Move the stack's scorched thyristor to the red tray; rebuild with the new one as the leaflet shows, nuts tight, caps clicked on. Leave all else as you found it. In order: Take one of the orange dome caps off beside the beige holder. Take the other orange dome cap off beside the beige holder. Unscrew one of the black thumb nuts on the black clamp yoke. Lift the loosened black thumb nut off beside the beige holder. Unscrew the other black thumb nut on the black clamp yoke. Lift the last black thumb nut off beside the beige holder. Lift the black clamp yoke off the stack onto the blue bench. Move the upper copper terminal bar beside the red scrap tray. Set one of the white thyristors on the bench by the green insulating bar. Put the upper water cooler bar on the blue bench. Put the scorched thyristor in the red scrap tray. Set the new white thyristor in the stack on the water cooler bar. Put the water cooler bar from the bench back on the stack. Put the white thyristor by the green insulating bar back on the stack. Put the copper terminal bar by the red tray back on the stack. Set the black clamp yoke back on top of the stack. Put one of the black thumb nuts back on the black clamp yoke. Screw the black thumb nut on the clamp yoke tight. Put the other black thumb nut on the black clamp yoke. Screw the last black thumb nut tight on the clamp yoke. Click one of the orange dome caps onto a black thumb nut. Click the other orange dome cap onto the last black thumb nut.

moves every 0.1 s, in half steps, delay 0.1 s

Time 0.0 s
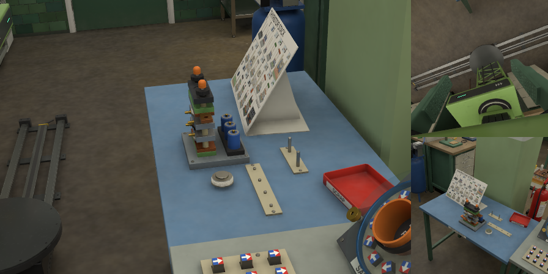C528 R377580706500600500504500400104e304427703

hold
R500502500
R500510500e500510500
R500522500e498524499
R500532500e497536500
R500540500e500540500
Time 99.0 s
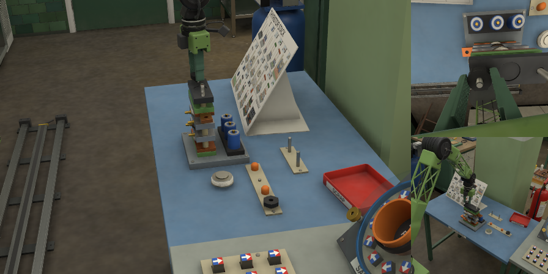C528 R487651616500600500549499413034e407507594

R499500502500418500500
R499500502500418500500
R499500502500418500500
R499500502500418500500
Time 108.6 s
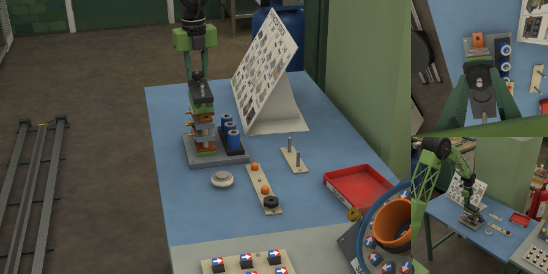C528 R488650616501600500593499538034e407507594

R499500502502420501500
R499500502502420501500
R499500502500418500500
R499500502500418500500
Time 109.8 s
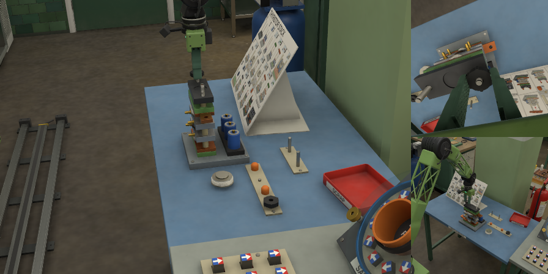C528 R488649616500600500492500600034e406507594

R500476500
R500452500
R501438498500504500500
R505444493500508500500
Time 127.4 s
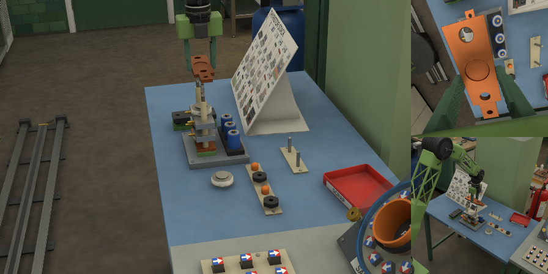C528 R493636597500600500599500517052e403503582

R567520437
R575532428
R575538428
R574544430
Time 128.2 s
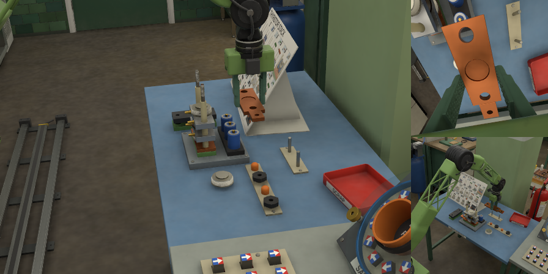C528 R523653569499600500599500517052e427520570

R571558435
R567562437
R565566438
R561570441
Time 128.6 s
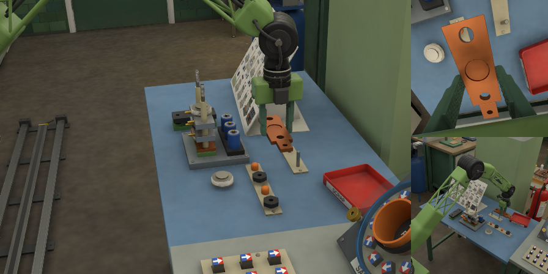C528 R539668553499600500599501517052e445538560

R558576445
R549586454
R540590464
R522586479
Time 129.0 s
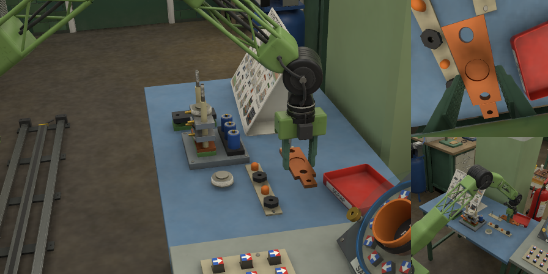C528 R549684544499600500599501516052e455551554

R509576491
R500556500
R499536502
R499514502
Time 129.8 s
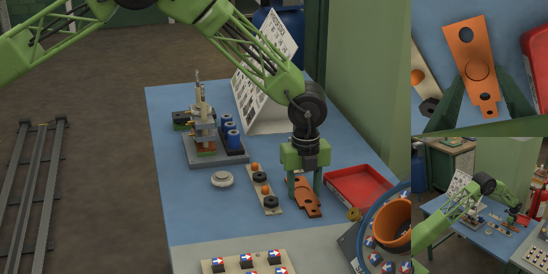C528 R551701542500600500599500517052e463563552

hold
hold
R499496502
R499476502500502500500
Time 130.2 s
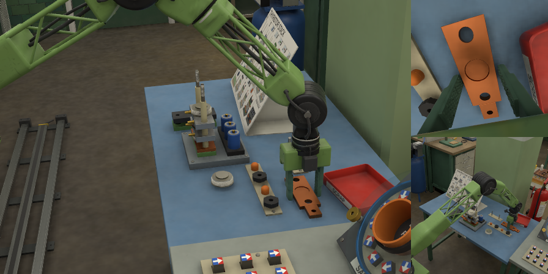C528 R551701542500600500599500516060e463564552

R498450503500506500500
R489424509500510500500
R478410521500514500500
R467404533500518500500
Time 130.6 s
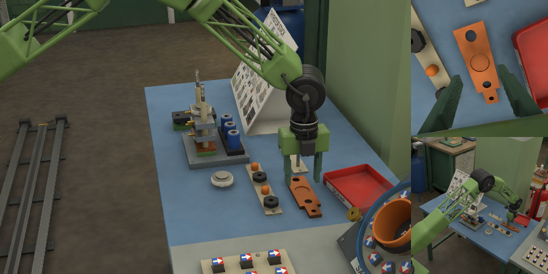C528 R550688543500600500599500511060e459557553

R458408542499518502500
R450416550499518502500
R444422558500518500500
R441428559502518501500
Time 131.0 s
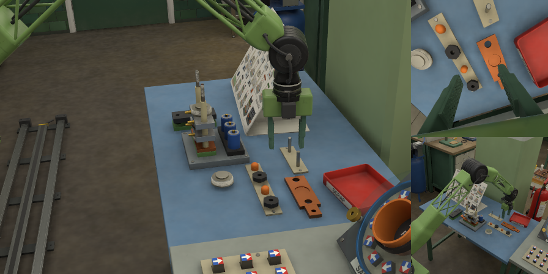C528 R540669553500600499600500497060e448541559

R437434561502518501500
R435438564500518503500
R434442566499518502500
R433448568500518500500
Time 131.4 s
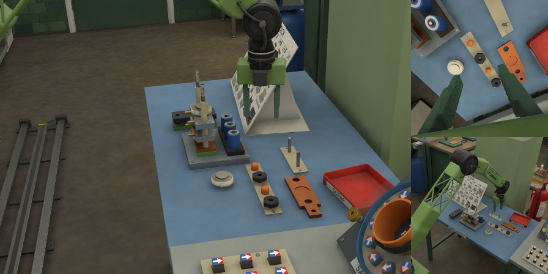C528 R524653569500600499598500482060e430523569

R430448571502518501500
R430452571502516501500
R430458571500516503500
R426460573499518502500
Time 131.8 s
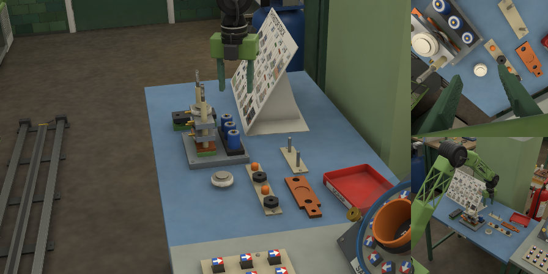C528 R511644582500600500596500471060e420514575

R427466576500518500500
R426476573502518501500
R434488566502516501500
R454510548502512501500
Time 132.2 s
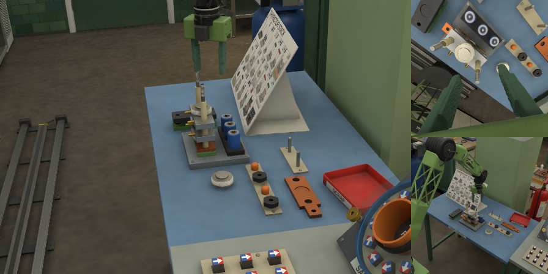C528 R495638598500600500591500458060e406505583

R472532529500508503500
R489560512
R495578504500500500500
R500574500
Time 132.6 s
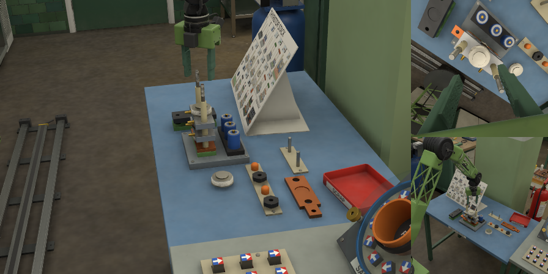C528 R490649603500600500588500453060e408506587

R500554500
R500526500
hold
hold
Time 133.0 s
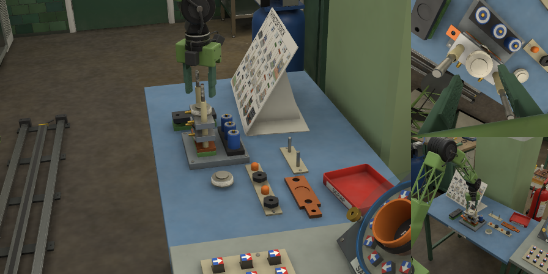C528 R490657603500600500589500454060e412509588

hold
hold
R499516502500500500508
R497534500
R499550502
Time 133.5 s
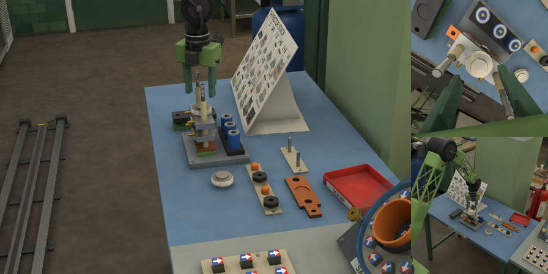C528 R490658603500600500589500454061e412510588

R500552500
R500544500
R498530499
R500516500
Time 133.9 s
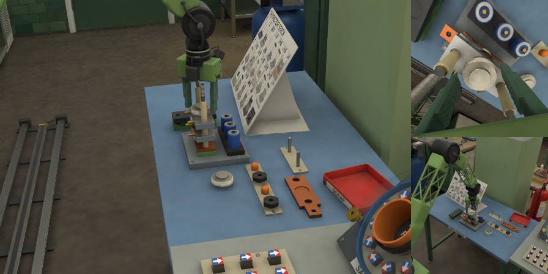C528 R489668603500600500589500454068e419514589

hold
hold
hold
R500500500500500500460
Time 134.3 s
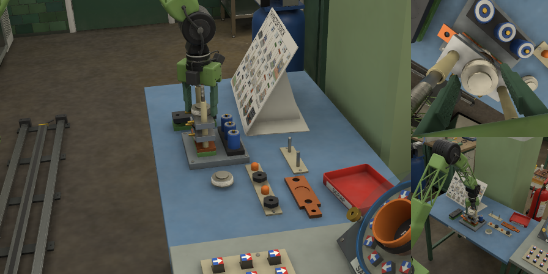C528 R489670603500600500589500454068e420516590

R498500499500500500460
R498500499500500500460
R500500500500500500460
R500500500500500500490
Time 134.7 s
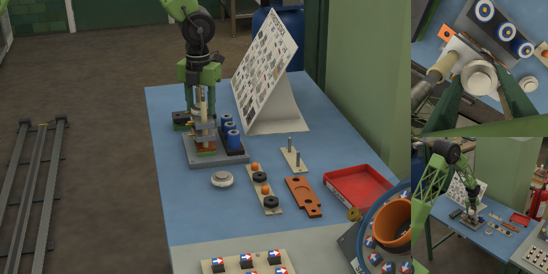C528 R489670603500600500589500454055e420515590

R500500500500500500490
R500486500500500500490
R500466500
R500436500
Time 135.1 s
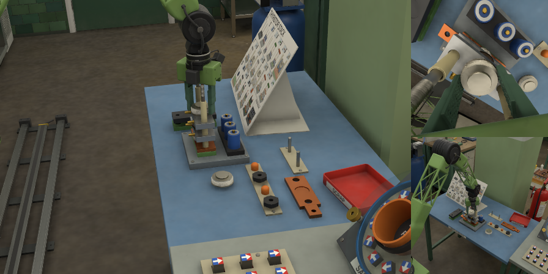C528 R489667603500600500589500454054e418514589

R500410500
R500396500
R500394500
R502406504
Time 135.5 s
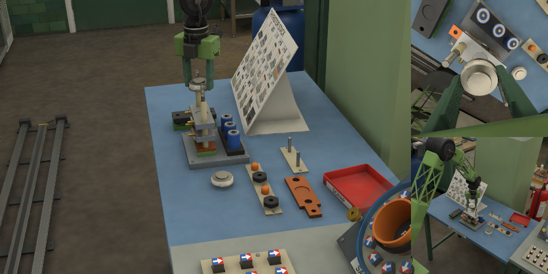C528 R489649603500600500589500454054e409507587

R500424507
R503452524500498500500
R506478551500494500500
R507504576500492500500
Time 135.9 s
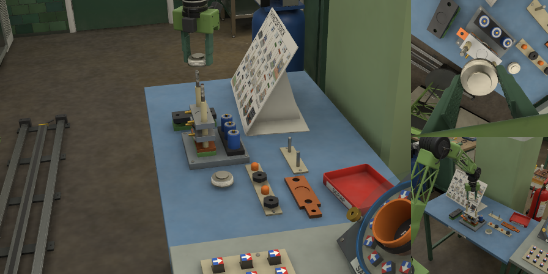C528 R489635607500600500589500455054e400502587

R507522591500492500500
R508534596500490500500
R508544596501490498500
R506552592501490498500
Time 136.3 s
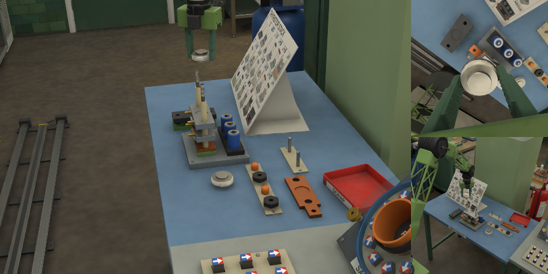C528 R491641627500600500592500461054e404506597

R505554589500490500500
R507560588502490501500
R506566582502490501500
R505570577501492498500
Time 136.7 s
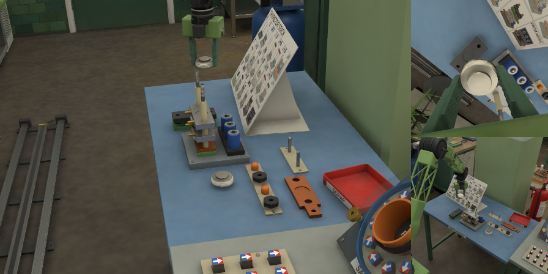C528 R493655648499600500595501469054e413516613

R507574573501492498500
R505580565500490500500
R504588557500490500500
R502592546501490498500
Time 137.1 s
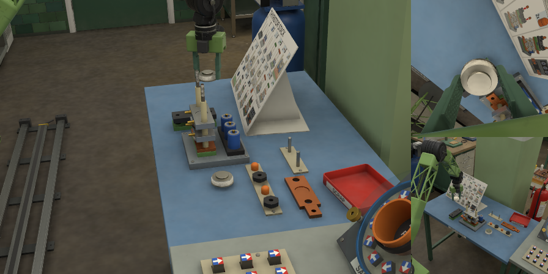C528 R494671661500600500597500475054e420524622

R503596534501490498500
R502592521500492500500
R501582508
R499560502
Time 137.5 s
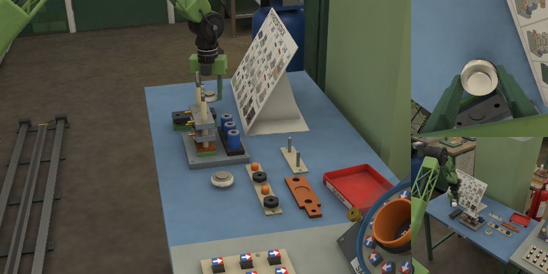C528 R494691668500600500598500481054e429537632

R498540499
R498522499
R498508499
hold
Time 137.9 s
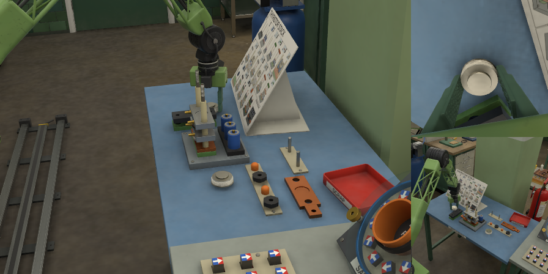C528 R494699668500600500598500481054e433543635

hold
R500502500500498500513
hold
hold
hold
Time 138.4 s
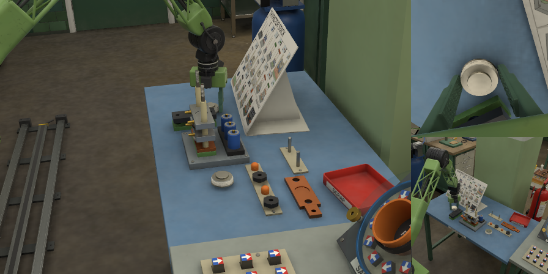C528 R494700668500600500598500482065e433544635

R500496500
R500476500
R501452498
R499426487500496500500
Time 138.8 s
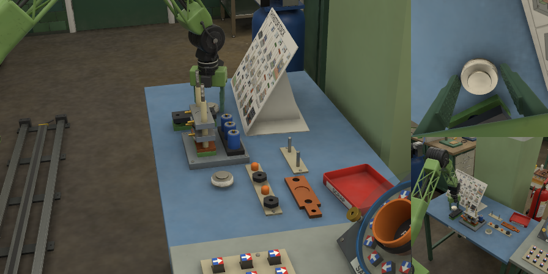C528 R494698668500600500598500482068e433542634

R497412473500492500500
R495408455500490500500
R497412442500490500500
R497416432502490501500
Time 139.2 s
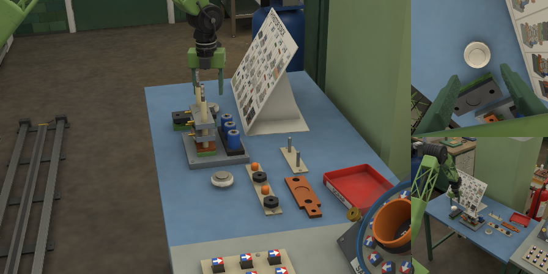C528 R493680663500600500599500487068e425531627

R495418428500488500500
R495424423500488500500
R495428423499488502500
R494430418499488502500
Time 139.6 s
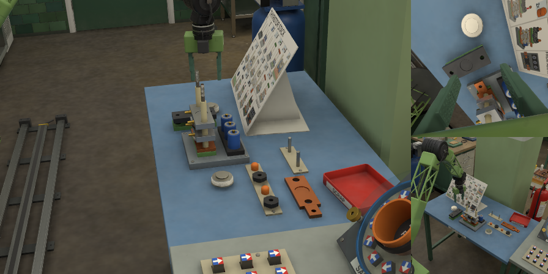C528 R493662647501600501600499495068e416518613

R493432417500488500500
R492434414500490500500
R495438413499490502500
R496444409499488502500
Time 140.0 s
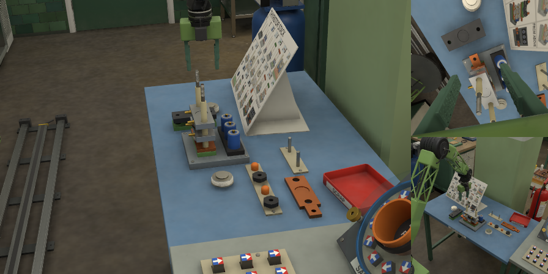C528 R491647629500600501600500504068e408509600

R494450408498488499500
R493466412498490499500
R494488425499492502500
R499520450499494502500
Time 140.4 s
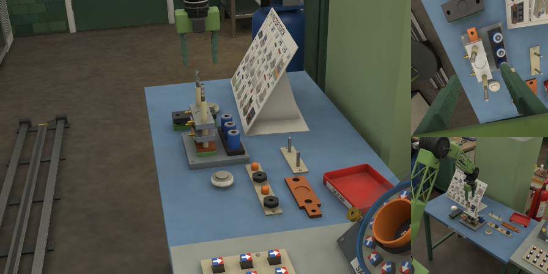C528 R490637607500600500599500513068e401502587

R498546474500496500500
R500568493
R500580497
R500584500
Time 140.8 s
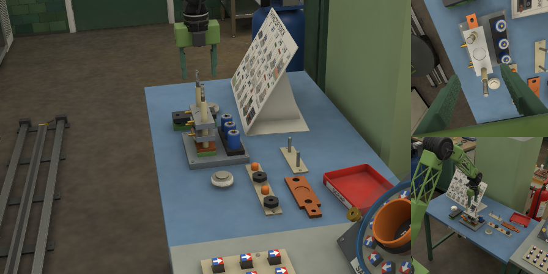C528 R490645602500600501599500516068e405505586

R500582500
R500580500
R500578500
R500564500
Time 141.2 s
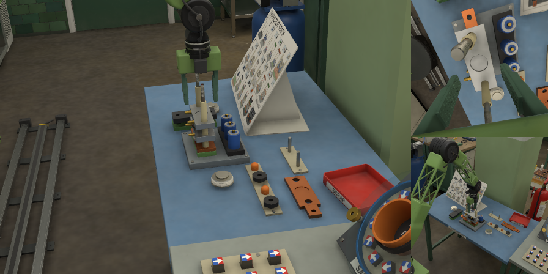C528 R490666602500600501599500515068e419514588

R500546500
R500522500
hold
hold
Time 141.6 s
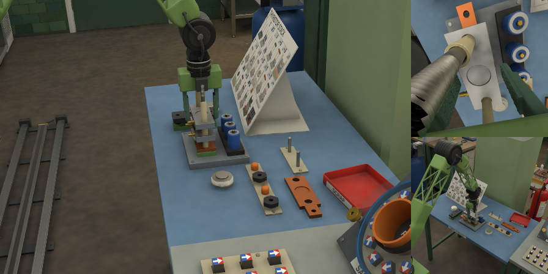C528 R490674602500600501599500515068e422517589

hold
hold
R500500500500498500460
R500500500500498500460
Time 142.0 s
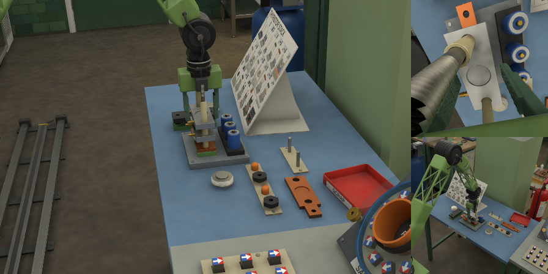C528 R490674602500600501599500516068e422517589

R500500500500500500460
R500500500500500500460
R500500500500500500490
R500500500500500500490
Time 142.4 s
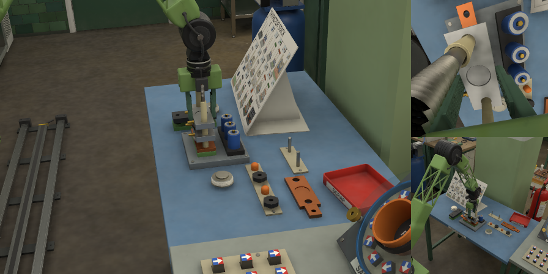C528 R490674602500600501599500516052e422517589

R500488500500500500490
R500464500
R500434500
R500406500
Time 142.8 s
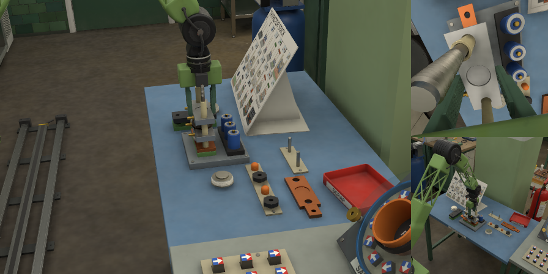C528 R490669602500600500599500516052e420516589

R500392500
R500388500
R498396499
R500404497
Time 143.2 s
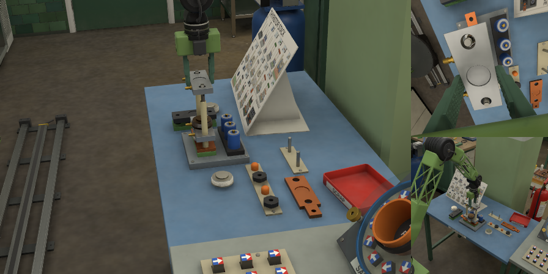C528 R490646602500600500599500516052e407506586

R498424482
R495448455
R492476428
R489500409
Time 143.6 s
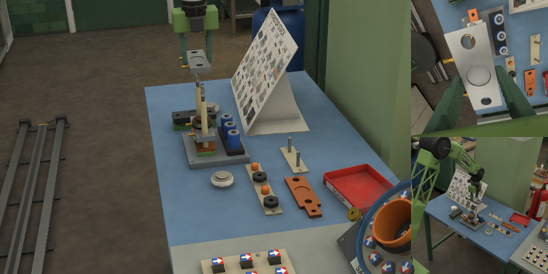C528 R489632595500600501599500516052e397500582

R487524400
R485540399
R486552405497500500500
R487560410
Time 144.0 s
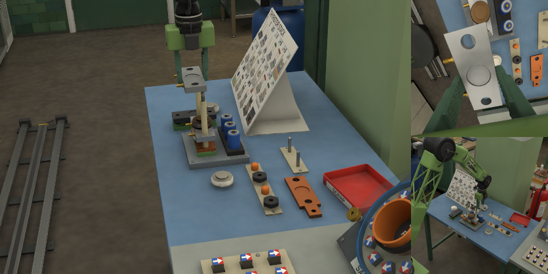C528 R486640571500600500599500516052e399500570

R490568417
R491574423
R491582430
R491588440
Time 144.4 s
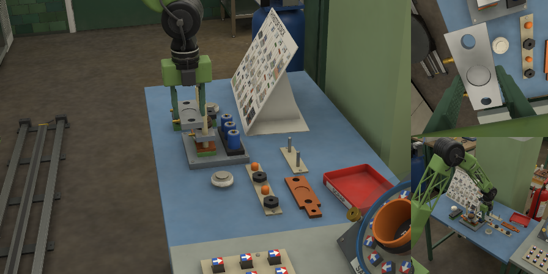C528 R484656554500600500599500516052e408506561

R492594448
R494598457
R496600468
R498602479
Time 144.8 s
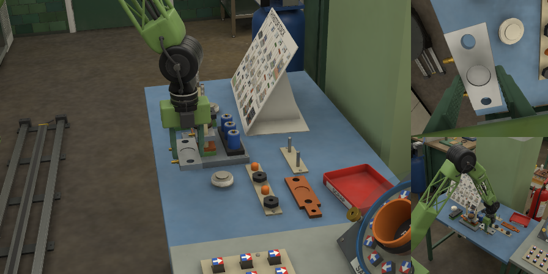C528 R482678545500600500599500516052e422516554

R498598486
R499586494
R500564500
R499544502
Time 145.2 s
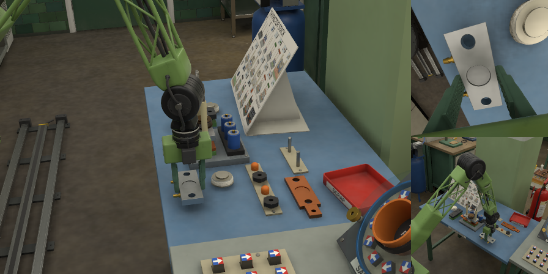C528 R482695543500600500599500516052e433526551

R497524500
R500508500
hold
hold
